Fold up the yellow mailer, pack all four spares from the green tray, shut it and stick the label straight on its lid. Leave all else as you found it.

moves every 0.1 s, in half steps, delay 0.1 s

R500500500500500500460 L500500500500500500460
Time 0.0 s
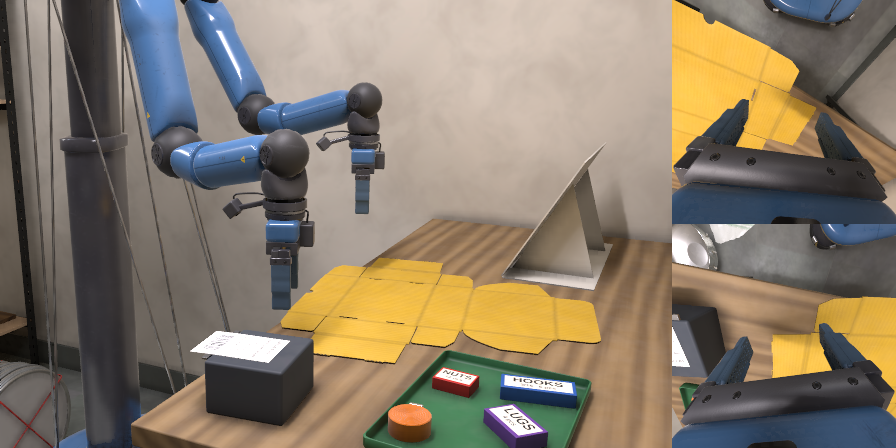C513 R480589517500600500505500600094e425538575 L514574623500600500505500600094e452527672

R497496529500498500460 L486500514500498500460
R493492572502496501460 L462504537500496500460
R490490601503496499500 L447506552500496500500
R487488609503496499466 L443504557500496500460
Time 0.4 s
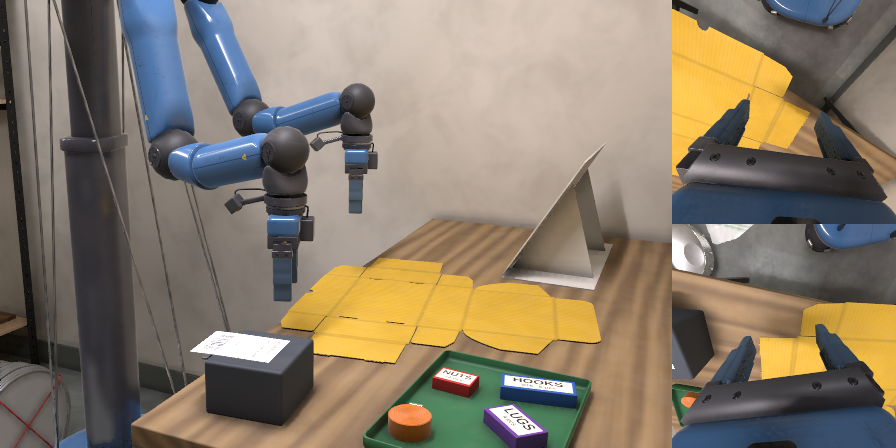C513 R479588530500600501503499600070e420541583 L507575629500600500503500600077e445532678

R488488607504496500500 L444506555500496500473
R490490606504496500500 L445508552500496500500
R491492604504496501500 L448508550502496501500
R491490604504496501500 L448506550501496503500
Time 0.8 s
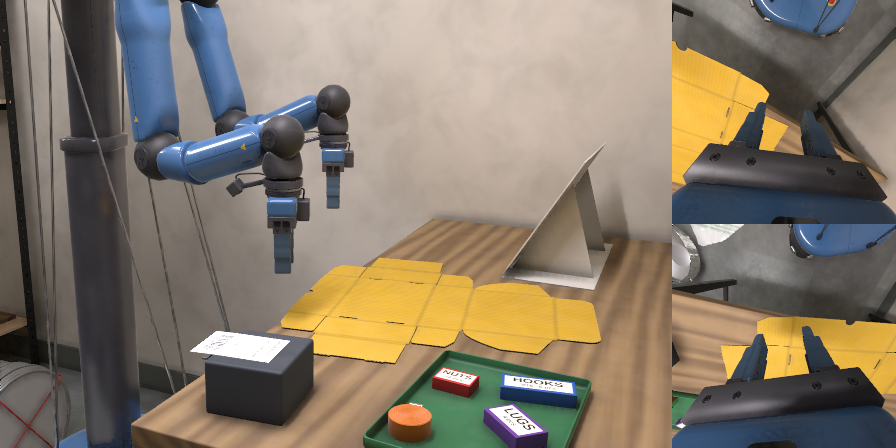C513 R476586554500600503500497600050e409542594 L495577642500600500500500600050e433539688

R491490604504496500500 L447506552499496502500
R490490606504494500500 L445506553500496500500
R490490606504494500500 L445506553500494500500
R490490606504496500500 L447506552502494501500
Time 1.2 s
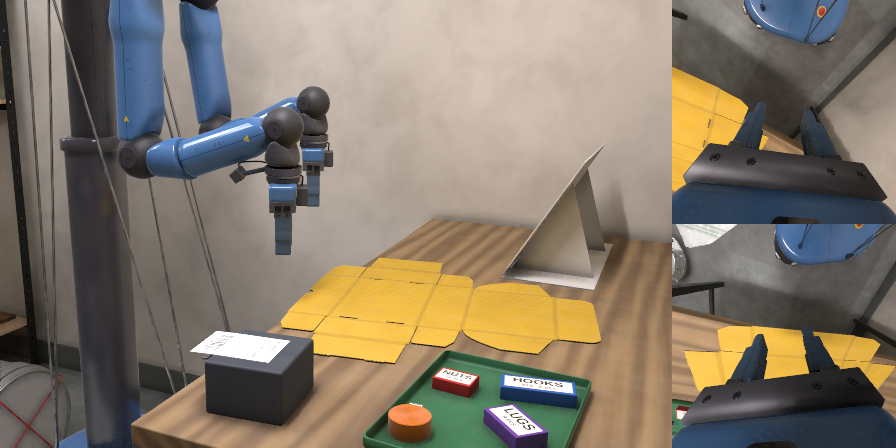C513 R474583577500600505496495600050e400542597 L483578653500600499496501600050e420542697

R490490606504496500500 L447508552502496501500
R491490604506496500500 L447508552500496500500
R491490604506496500500 L447506552500496500500
R492490607504496500500 L447506552502496501500
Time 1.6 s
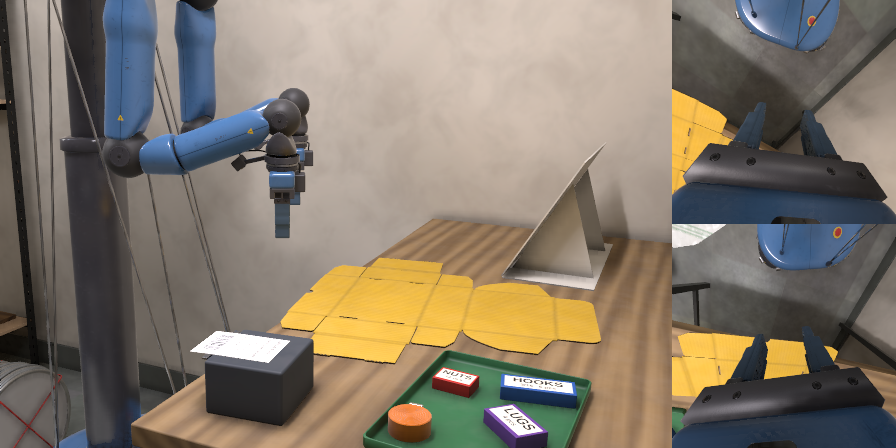C513 R472581601500600507493493599050e394542595 L471579665500600500493500600050e406542707

R494494580 L461504538
R499496534502498501500 L483502515500498500500
hold
R503500499
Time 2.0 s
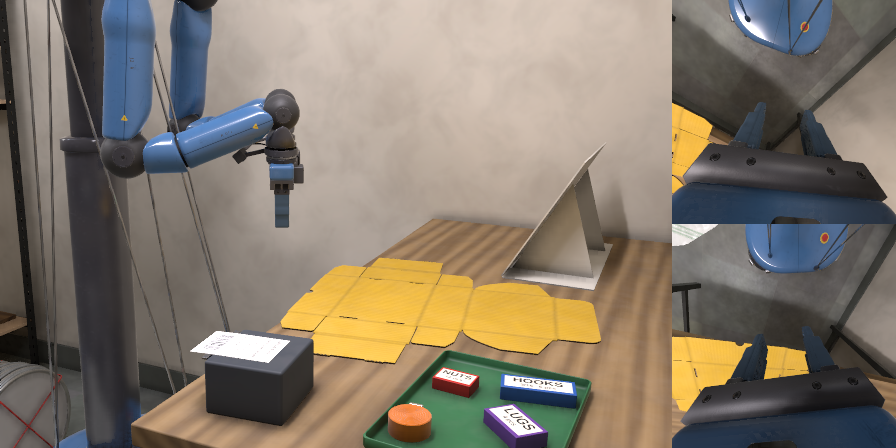C513 R471580611499600508491492599050e395542593 L466580670500600500491500600050e400541710

hold
hold
B501499499
B504496495
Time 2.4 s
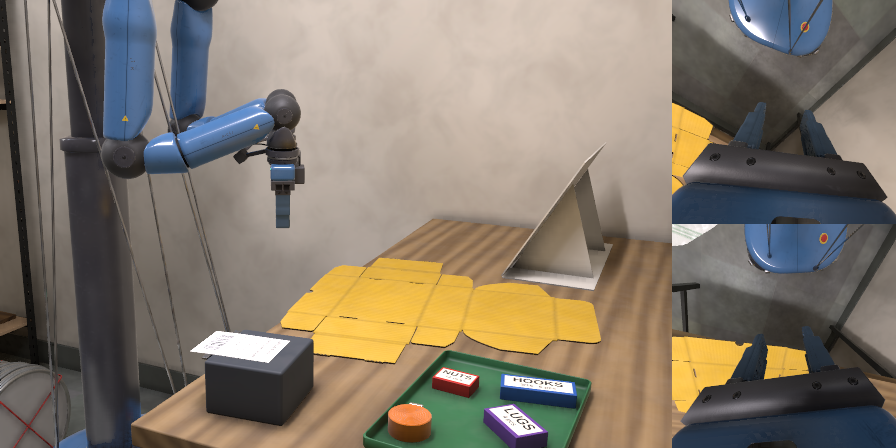C513 R471580611499600508491492599050e395542593 L466580670500600500491500600050e400541710

B510491487
B518484479
R505504493502500501500 B525477471
B530472464
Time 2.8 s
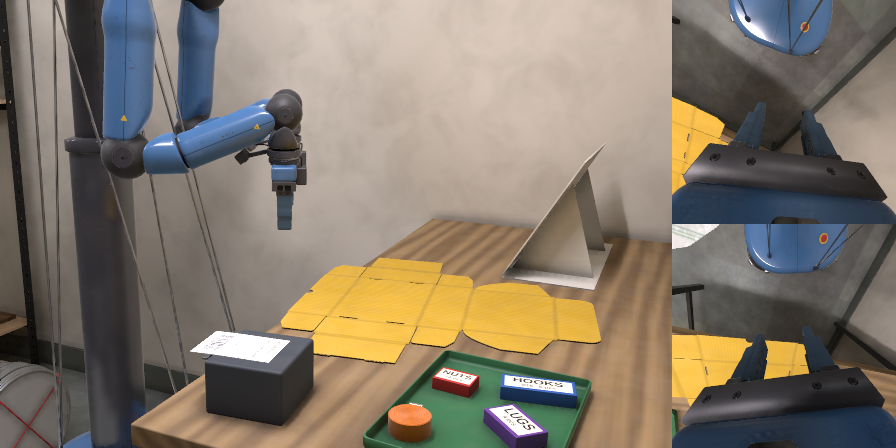C513 R475580600500600508497492600050e398542586 L473580659501600500497500600050e410541703

B533468459
B535466456
B536465455
R497498501 B535465455
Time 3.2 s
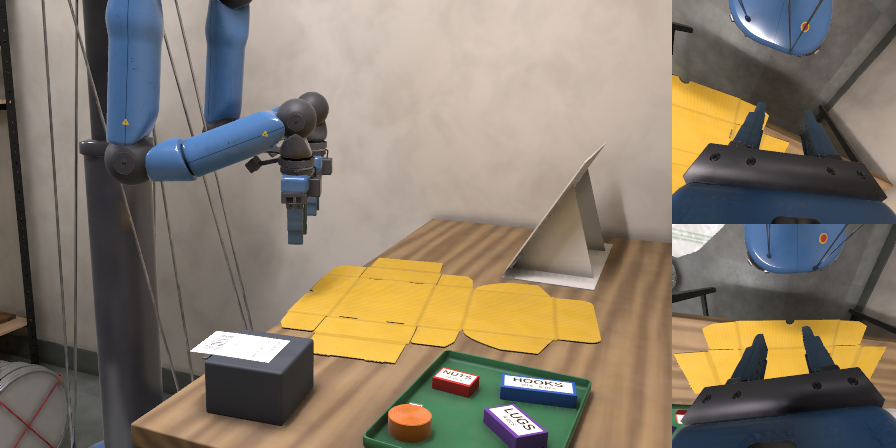C513 R482580572501600509511491599050e404542569 L489580631500600500511500599050e432541683

B534466457
B532469460
B528473465
B523479471
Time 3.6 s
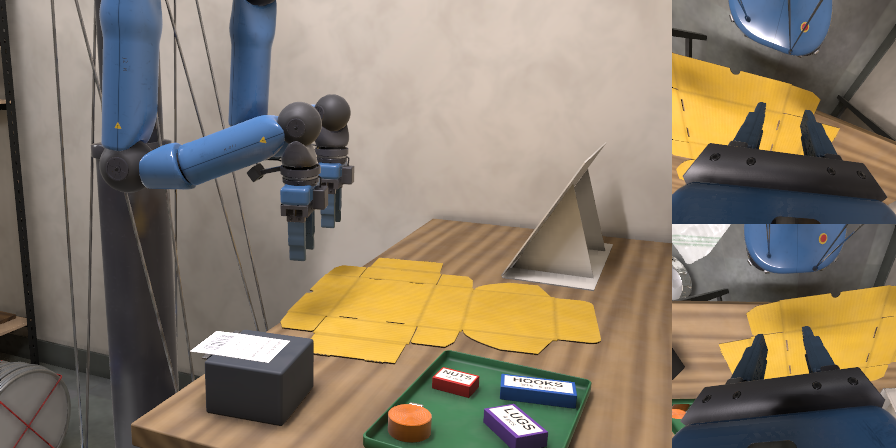C513 R485581545502600509523491597050e407542553 L499580603500600500523500597050e449541662

B517484479
B510491487
hold
hold
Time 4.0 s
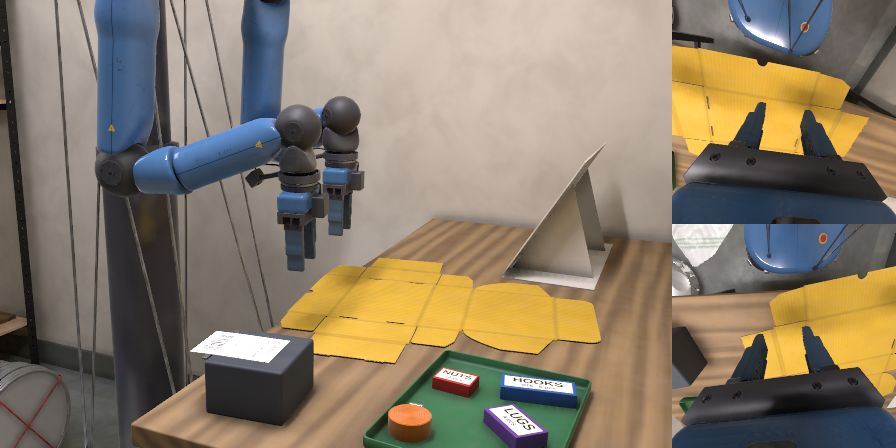C513 R485581536502600509527491596050e408542547 L502580593500600501527500596050e454541655

hold
hold
hold
hold
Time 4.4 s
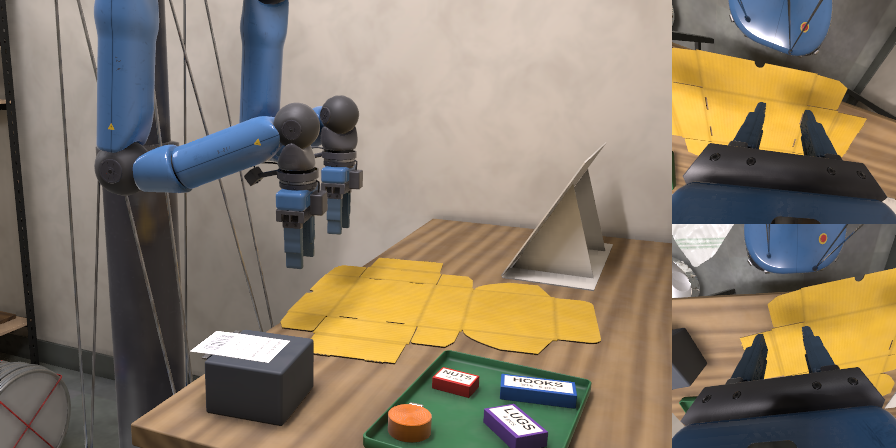C513 R485580537502600508527491596050e408542548 L501580594500600500527500596050e454541655

hold
hold
hold
hold
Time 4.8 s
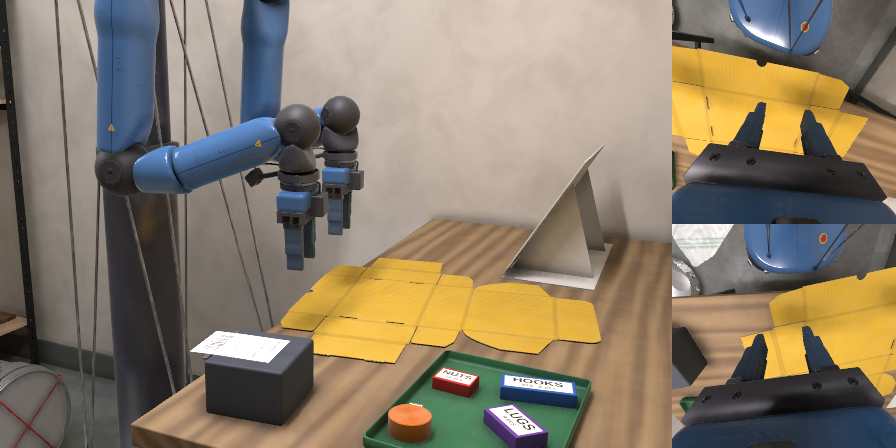C513 R485580537502600508527491596050e408542547 L501580594500600500527500596050e454541655

hold
hold
hold
hold
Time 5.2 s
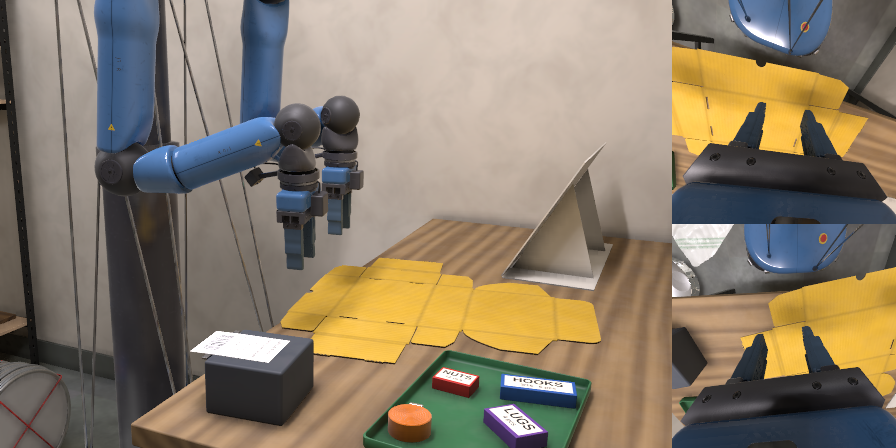C513 R485580537502600508527491596050e408542547 L501580594500600500527500596050e454541655

R500532500 L499532502
R500564500 L499566502
R500574500 L500578500
R500572500 L500576500
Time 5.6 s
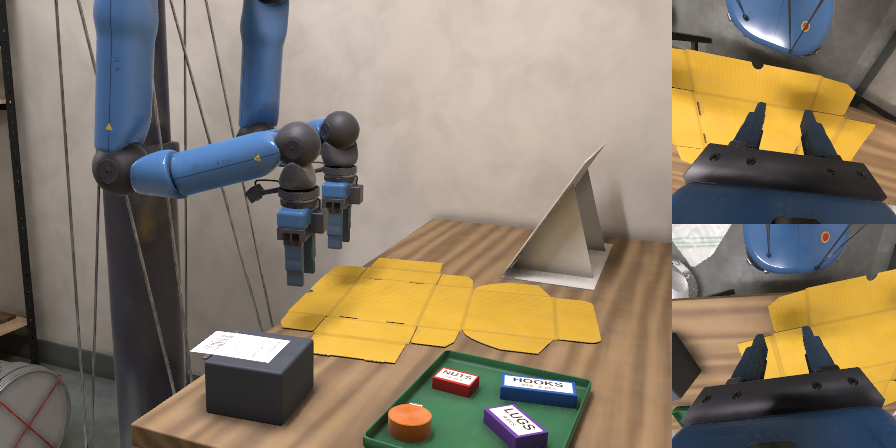C513 R485592537502600509527491596050e406541548 L501592594500600500527500596050e453541657

R500568500 L500572500
R500560500 L500564500
R500540500 L500542500
R500516500 L499518502
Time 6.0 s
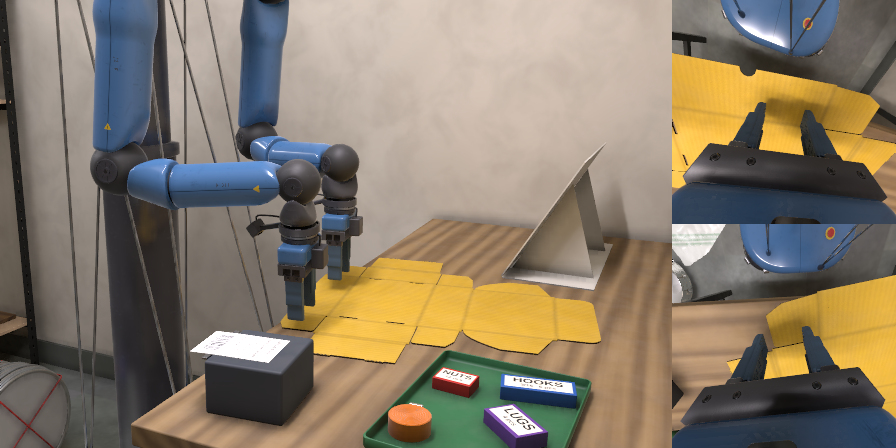C513 R485604537502600509527491596050e406541548 L501605594500600500527500596050e452541657

R500504500
hold
hold
hold
R499508502 L500512500
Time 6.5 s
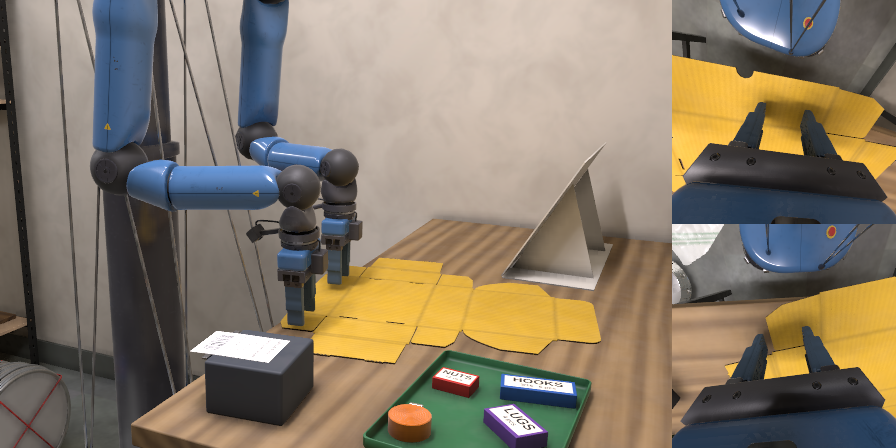C513 R485605537502600508527491596050e406541548 L501606594500600500527500596050e452541657

R499516504 L498526499
R499520502 L498532499
R501518503 L500528500
R503512508 L500530500
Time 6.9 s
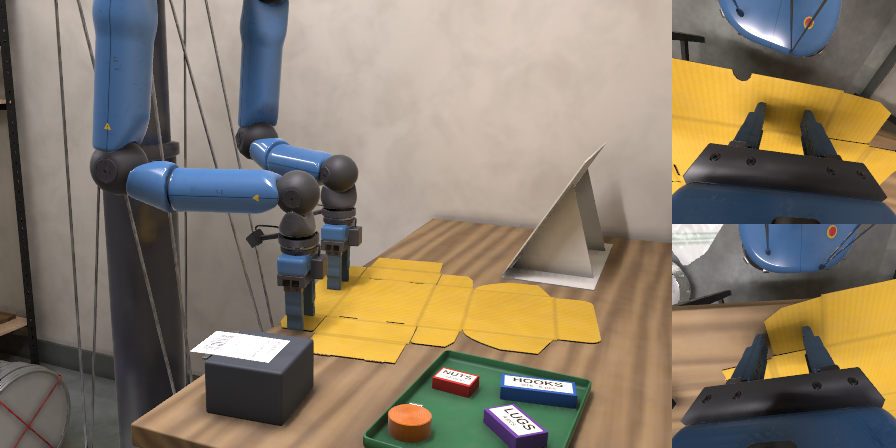C513 R485609538502600508527491596050e406541548 L501609594501600500527500596050e453541657

R508504512
R509504516
R509504516
R509498516 L500532500
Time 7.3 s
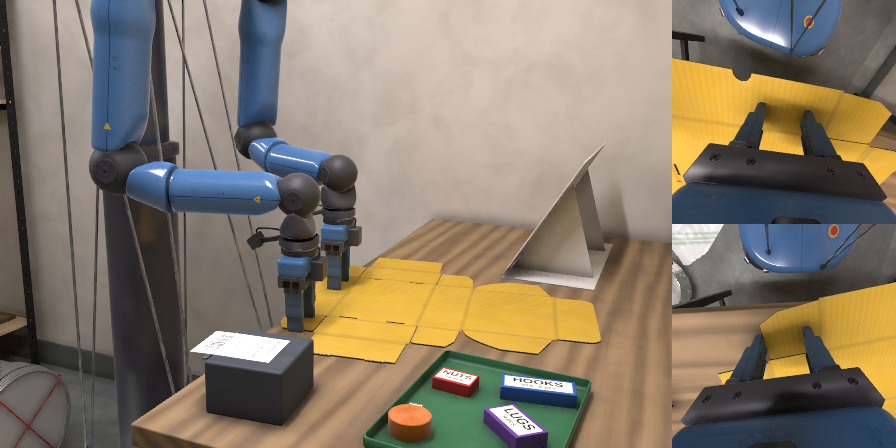C513 R485609539502600507527493596052e406541547 L501609594501600500527500596050e453541657

R507490514
R509484514
R509482516
R509480516
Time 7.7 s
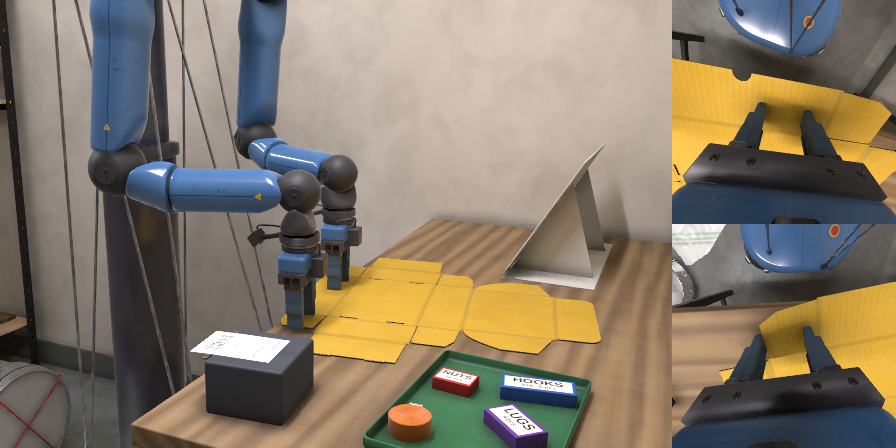C513 R485607539502600506527494596053e406541547 L501609594501600500527500596050e453541657

R510480519
R509482521
R511482521
R512482524
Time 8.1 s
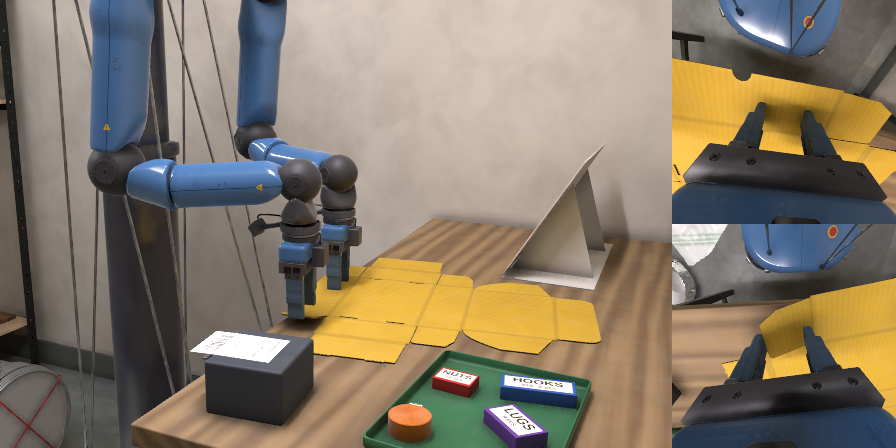C513 R485602540502600505527494596053e406541547 L501609594501600500527500596050e453541657

R512480529
R513480533
R515482538
R515486543510500497500
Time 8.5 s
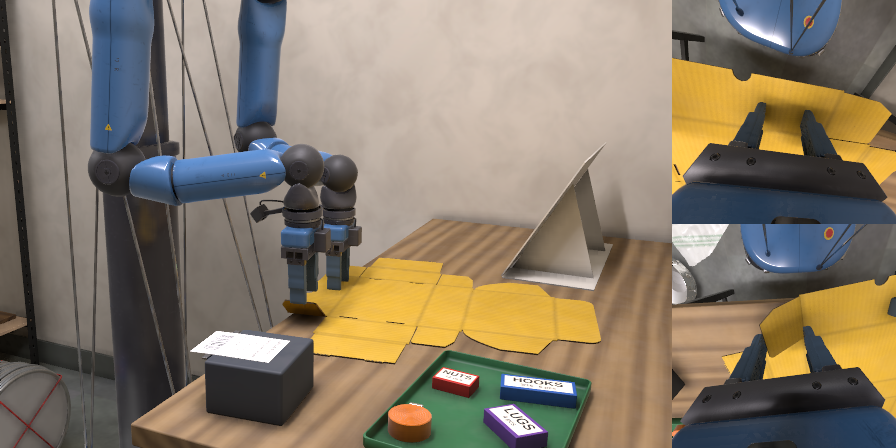C513 R486596544502600505528495596053e407542546 L501609594501600500527500596050e453541657

R518490548512500496500
R519496550517498496500
R519502550521498495500
R519510550523498496500
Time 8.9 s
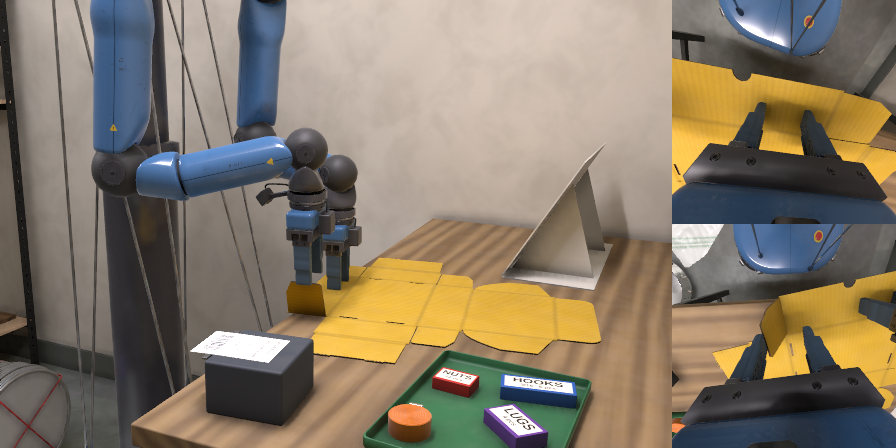C513 R489590552503600509527490596051e409542545 L501609594501600500527500596050e453541656

R519518550524498494500
R518526546524500492500
R516534541524500492500
R513542533524500492500
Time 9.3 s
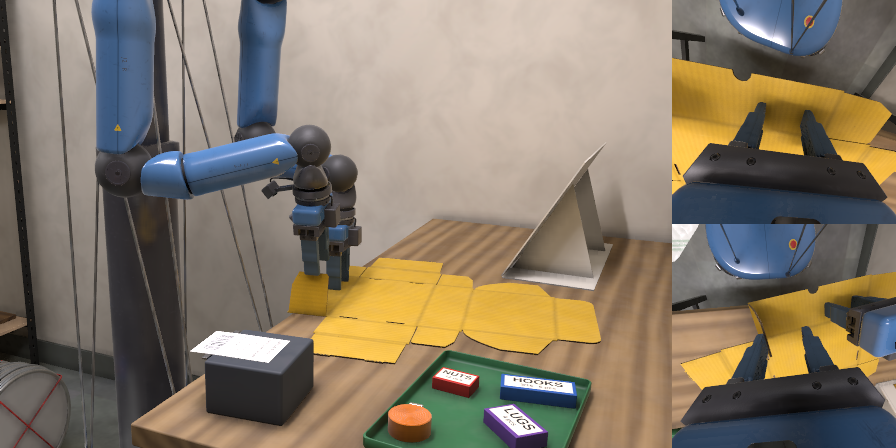C513 R492590564507597524527475593049e409542545 L501609594501600500527500596050e453541656

R514538529524498492500
R512530524522500494500
R510532519522500494500
R507534514519500495500
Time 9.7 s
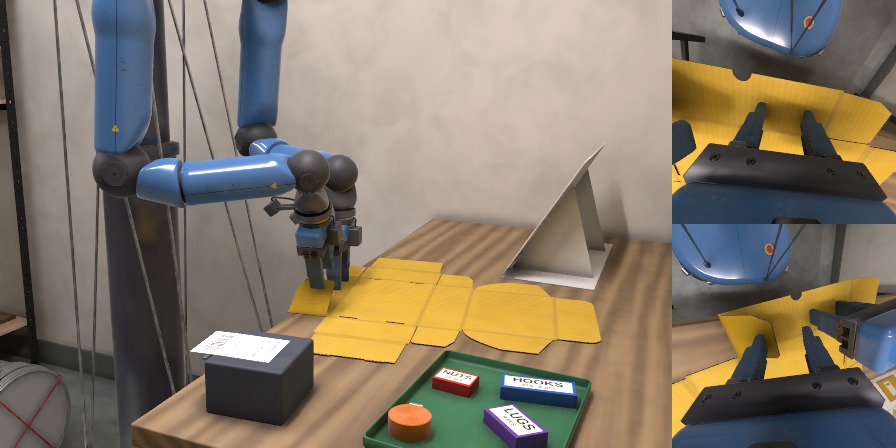C513 R494599570511591539525459588050e408542545 L501609594500600500527500596050e453541657

R506526507512500496500
R503492493495500502500
R498458478478500506500
R497460469474500507500
